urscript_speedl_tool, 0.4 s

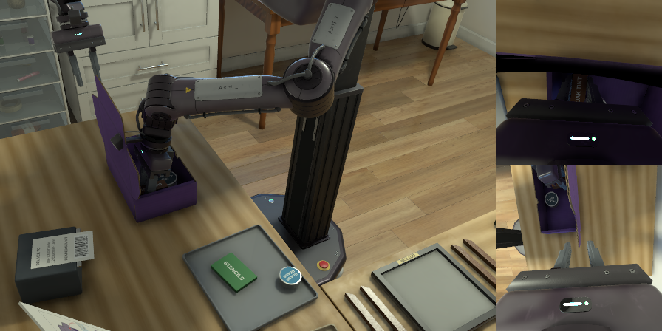R -340 592 1029, 21 93 -31, -87 4 -48, 31. L -187 774 850, -19 98 -11, -49 0 87, 27. Base. Camera 1623, 4 63 78, 100 -7 0

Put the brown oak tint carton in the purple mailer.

speedl(in_tool([0.002, -0.001, 0.000, 0.00, 0.00, 0.00]), a=5) # right
rq_move(182) # right
speedl(in_tool([-0.009, -0.001, 0.065, 0.01, -0.01, -0.02]), a=5) # left
rq_move(157) # left
set_base([0.000, 0.000, 0.000])
